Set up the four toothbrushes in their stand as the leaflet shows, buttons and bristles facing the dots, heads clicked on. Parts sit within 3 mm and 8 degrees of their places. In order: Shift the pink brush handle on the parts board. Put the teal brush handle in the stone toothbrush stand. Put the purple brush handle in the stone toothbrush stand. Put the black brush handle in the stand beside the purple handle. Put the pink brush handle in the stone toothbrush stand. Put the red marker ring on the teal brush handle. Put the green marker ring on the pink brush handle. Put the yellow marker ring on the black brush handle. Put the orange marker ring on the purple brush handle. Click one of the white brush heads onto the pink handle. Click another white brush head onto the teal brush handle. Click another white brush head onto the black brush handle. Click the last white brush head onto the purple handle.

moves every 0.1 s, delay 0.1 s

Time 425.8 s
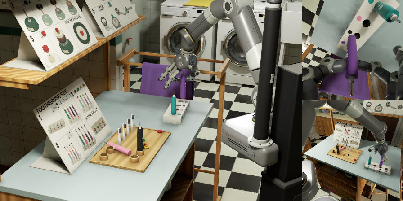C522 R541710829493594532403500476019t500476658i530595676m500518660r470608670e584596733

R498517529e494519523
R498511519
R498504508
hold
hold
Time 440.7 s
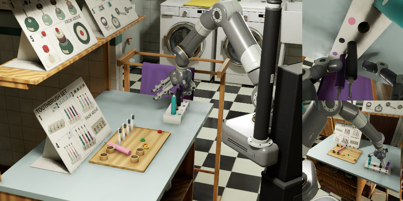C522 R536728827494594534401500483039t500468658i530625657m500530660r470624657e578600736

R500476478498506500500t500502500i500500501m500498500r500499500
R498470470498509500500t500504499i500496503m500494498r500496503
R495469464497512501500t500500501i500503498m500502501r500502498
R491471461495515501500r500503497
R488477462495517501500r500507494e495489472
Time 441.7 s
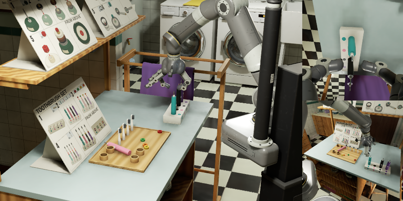C522 R526706792503597522406495533035t500470658i530625657m500528660r470625657e577588710

R481501472496517503500
R481502473496517504500
R481504473497517504500
R481505473497517504500
R480506473497517504500
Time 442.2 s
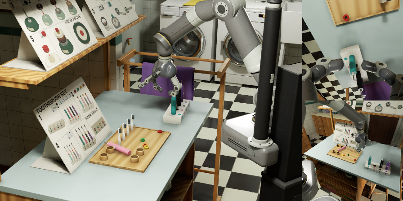C522 R515707776503599515423493563035t500470658i530625657m500528660r470625657e573588706

R480507475497517504500
R480509476498517504500
R480510476498517505500
R480510475499517505500
R480509476499517505500
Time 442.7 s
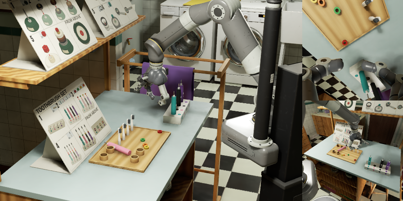C522 R504712762499599510449490586035t500470658i530625657m500528660r470625657e568590701

R480510475499517505500
R480510475500517505500
R480511475500517505500
R480511475500517505500
R480511475501517505500
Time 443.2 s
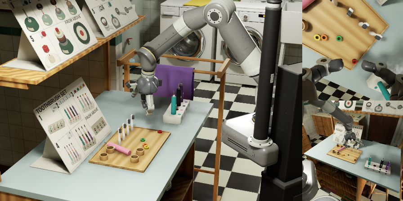C522 R492718748494599511482488598035t500470658i530625657m500528660r470625657e562592694

R480512474501517506500
R480513473501517505500
R481513474502517505500
R480514473503517505500
R480514472503517505500
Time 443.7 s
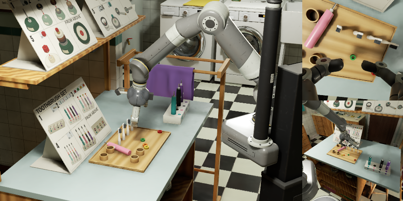C522 R481725734489598517517485598035t500470658i530625657m500528660r470625657e555597682

R481516471502517504500e484517466
R482518471502517504500
R483519472503515504500
R485518475503513503500
R491516481502509502500
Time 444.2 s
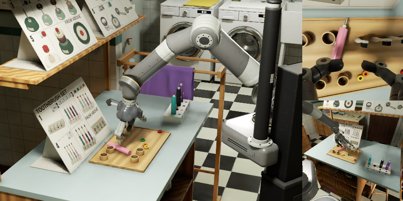C522 R471734719489596525547483587035t500470658i530625657m500528660r470625657e547608664

R495511488501505501500
R498505495501502501500
hold
hold
hold
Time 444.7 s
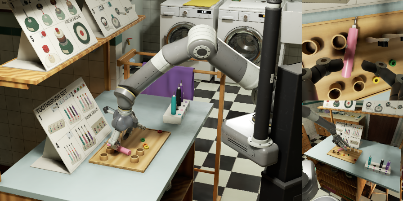C522 R468738714489596527554482582035t500470658i530625657m500528660r470625657e545611660

R500507501
R500515501
R500518501
R500516501
R500512500
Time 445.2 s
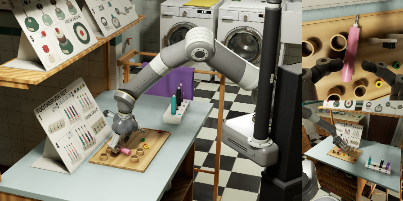C522 R468745715489596527554482583035t500470658i530625657m500528660r470625657e542615660

R501509500
R501505500
hold
hold
Rt500505500m500496500
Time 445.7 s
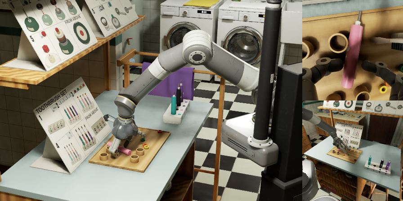C522 R469748714489596527554483583035t500470658i530625657m500528660r470625657e541616660

Rt500506500m500495500
hold
Rm500495500
Rt500502500m500495500
Rt500503500
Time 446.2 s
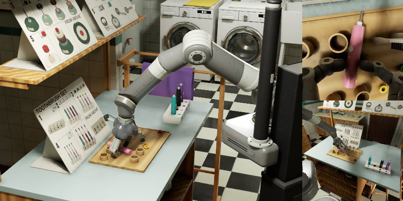C522 R469748714489596527554483583023t500475658i530625657m500521660r470625657e541616660

Rt500499499m500500501
Rt500502498i500498501m500496498r500498501
Rt500505497i500495505m500490495r500495505
Rt500508496i500493506m500486493r500493506
R500499500i500492506m500488494r500492506
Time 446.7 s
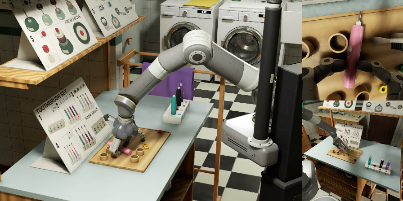C522 R469748714489596527554483583019t500476657i530621660m500519659r470621661e541616660

R500493500t500509497i500492506m500487494r500492506
R500486500i500492506r500492506
R500480500i500492505m500486493r500492505
R501478500i500492505r500492505
R502479496500499500500i500492505m500485492r500492505
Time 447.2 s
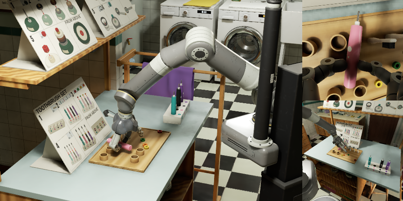C522 R468740714489596527554483583018t500477657i530608670m500519660r470607670e544612660

R505483492500497500500i500492505r500492505
R509483483500494500500i500492504r500492504
R511482476500491500500
R511485474500487500500
R509489477500484500500i500496502r500496501
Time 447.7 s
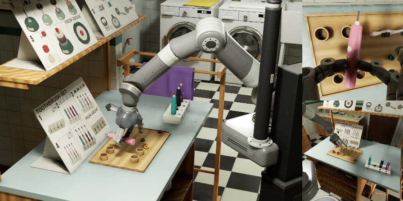C522 R473731704484595525541483590018t500477657i530598675m500519660r470598675e554602658

R505494481500483499500
R503496483500483499500
R501497484500483500500
R501498486499483500500
R500499488499482500500
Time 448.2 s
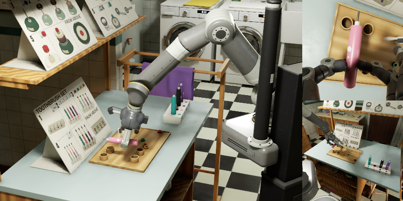C522 R474729695477596519509483598018t500477657i530595677m500519660r470594676e560596662

R499499489499482501500
R499500489499483501500
R499500489499483500500
R498501489499483500500
R498501489499483500500
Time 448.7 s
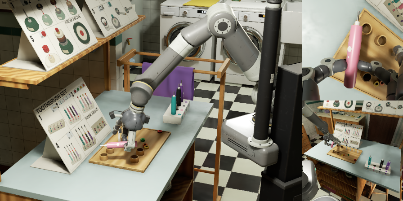C522 R473729688472595509475483596018t500477657i530594677m500519660r470594676e562593670

R498502488499482500500
R497503487499482501500
R497504487499483501500
R497506486499483500500
R496507485499482500500
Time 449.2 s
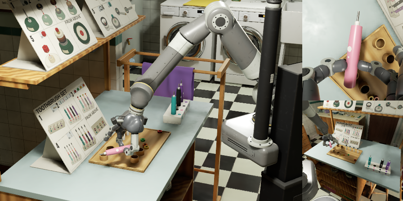C522 R471732680470595498442484580018t500477657i530594677m500519660r470594676e560594679

R496508485499482500500
R496509484499483500500
R495511482499483500500
R494513481499482500500
R494514480499482500500
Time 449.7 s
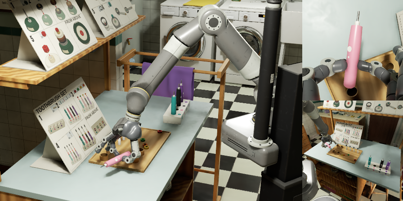C522 R468738670473595487418485555018t500477657i530594677m500519660r470594676e554598686

R494514480499484501500
R495514482499486501500
R496511486500490500500
R497507492500494500500
R499503496499497500500t500507497m500484491
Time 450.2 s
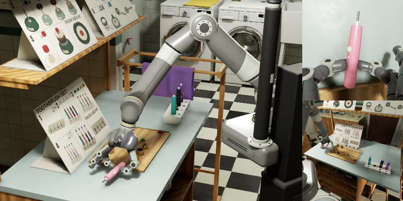C522 R466744662476595482409484538018t500477657i530594677m500519660r470594676e547605689

hold
hold
hold
R501504500
R501509500
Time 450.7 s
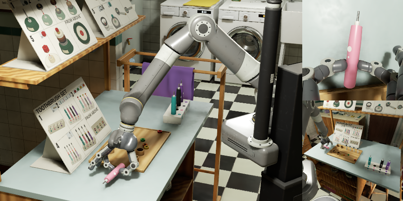C522 R466745662476595481408485537018t500477657i530594677m500519660r470594676e547606690

R500511500
R499509500
R500507500
R501505500
hold
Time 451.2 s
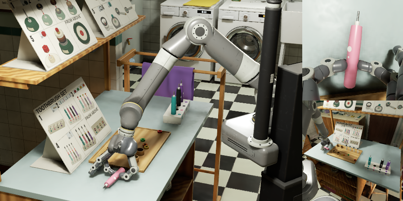C522 R466750662476595481409485537018t500477657i530594677m500519660r470594676e544608690

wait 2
R500501500t500505498m500488493
Rt500502500m500496498
Rt500499500m500501500
Rt500498500m500502500
Rt500496500m500503500
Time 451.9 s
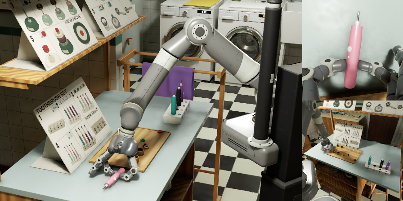C522 R466750662476595481409485537021t500476657i530594677m500521660r470595676e544608690

Rt500495500m500504500
Rt500493500i500515492m500508500r500511494
Ri500522487m500506500r500517491
R500500500500499500500t500498500i500522486r500526484
Ri500515489m500501500r500516490
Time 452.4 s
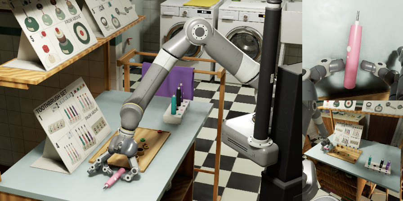C522 R466750662476595481408485537035t500470657i530610668m500528660r470607669e544609690

Rt500500501i500510492r500511492
Rr500506495
Ri500504497
Ri500502498
hold
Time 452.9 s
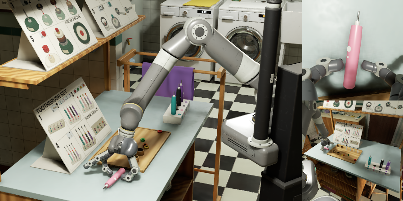C522 R466750662476595481408484537036t500469658i530624657m500528660r470623658e544609690

R500499500501501500500r500501499
R500498499503501499500
R499497497506501498500i500503497
R498495496510503497500i500503497
R497493494514504496500i500503497e503500451
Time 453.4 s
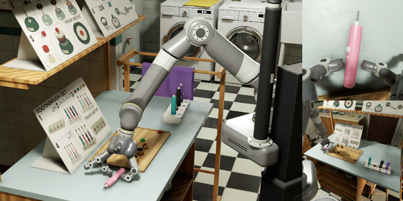C522 R465749661478597487409484537036t500469658i530619662m500528660r470624657e544608680

R496492493516505495500i500503497
R496492493517505494500i500503497
R496492493517505494500i500503497
R496492493517505494500
R496492493517505493500
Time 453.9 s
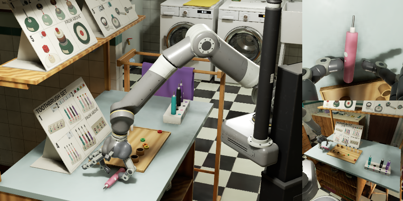C522 R464745658489598517410483541036t500469658i530616664m500528660r470625657e545613655

R496492493517504493500
R496493493516504493500i500506495e492529474
R497494494515504493500
R498496497511503494500
R499498497507502496500i500505496
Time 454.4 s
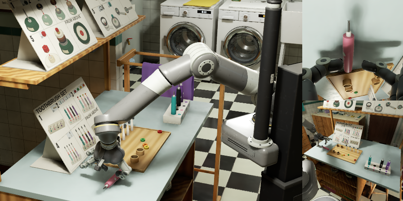C522 R462741655503590543412483543036t500469658i530618663m500528660r470625657e541627642

R500499499504501498500i500505496
Ri500505496
Ri500504496
hold
R500501500
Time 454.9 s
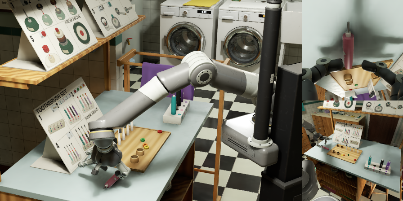C522 R462740655506588547412483544036t500469658i530623658m500528660r470625657e540630641

R500507499
R501514498
R501517499
R500516500
R500513500
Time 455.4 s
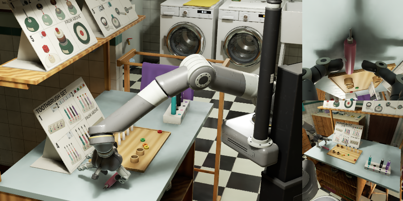C522 R462747654507588547412483544036t500469658i530624657m500528660r470625657e539634640

R500509500
hold
hold
hold
hold
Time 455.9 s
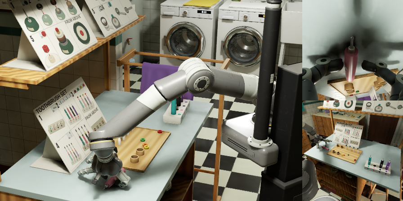C522 R462750654506588547412483544036t500469658i530624657m500528660r470625657e538635640

Rt500504500m500496500
Rt500505500m500495500
Rt500505500m500495500
Rm500495500
Rt500503500m500495500
Rt500503500m500495500
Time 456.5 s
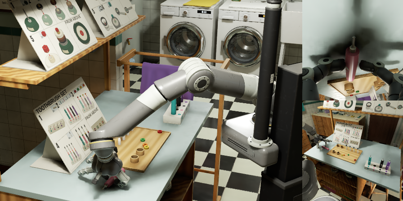C522 R462750654506588547412483544025t500474658i530624657m500522660r470625657e538635640

Rt500503500m500495500
Rt500500499m500498499
Rt500503497i500495504m500493496r500495504
Rt500507495i500493506m500488493r500493506
Rt500508496i500492506m500487493r500492506
R500495500t500509496i500492506m500486494r500492506
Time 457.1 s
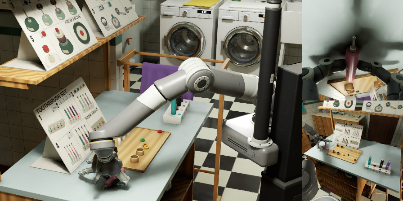C522 R462750654506588547412483544019t500476657i530620661m500518659r470620661e538635640

R500489500i500492506r500492506
R501483500i500492505r500492505
R501480501i500492505r500492505
R500481504499501501500i500492505r500492505
R501485509497502502500i500492505r500492505
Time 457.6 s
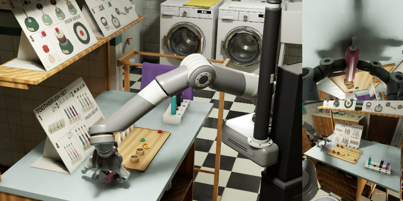C522 R462742655506588547412483544019t500476658i530608669m500518660r470608669e540630641

R503485519493503503500i500492504r500492504
R504483528490505505500i500491504r500491504
R504482536487506506500
R505483539485506507500
R506484540485506508500
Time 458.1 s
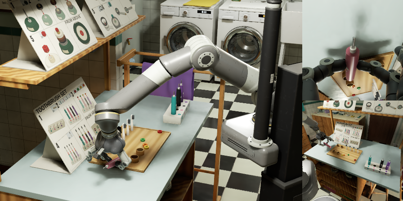C522 R463734668501595531417484554018t500476658i530596675m500518660r470596675e545612657

R506485541486506509500
R507486540485506509500
R508487541485506509500
R509487542486505509500
R509487541486505509500e520482542
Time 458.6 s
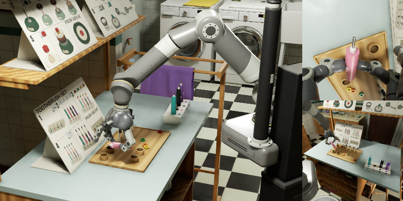C522 R467727690486599505427486567018t500476658i530595675m500518660r470596675e556597682

R510487541486505510500e520486535
R511488542486505510500e520489531
R512488542486505511500e518492530
R512488542486505511500e516494528
R512488542486505512500e513497527
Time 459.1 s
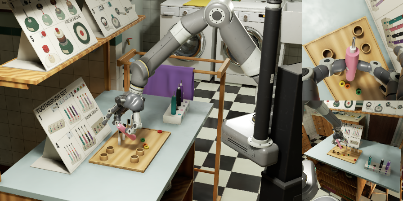C522 R472720713466592482436491576018t500476658i530595675m500518660r470595675e566591699

R512489542487505512500e512499530
R513491542487505512500e513502535
R514493541487504513500e512506538
R515497540488504513500
R515501538488504513500
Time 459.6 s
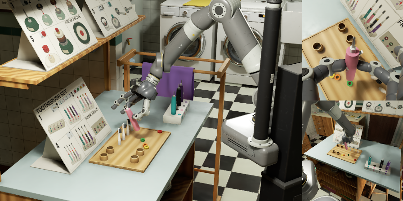C522 R479714735444576467445496583018t500476658i530595675m500518660r470596675e573592717

R516507537488504514500
R516512535489504515500
R515518530490504513500
R514522523492503511500
R510519514495502508500
